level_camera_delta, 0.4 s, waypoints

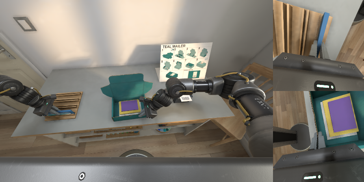R 26 605 270, -54 84 -7, -14 0 99, 2. L -518 608 288, 17 98 2, 10 0 -100, 11. Base. Head 0 53. Camera 664, 0 80 61, 100 0 0

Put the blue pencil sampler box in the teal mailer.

R500503500500500500498 L504464501500500500489 B500500500
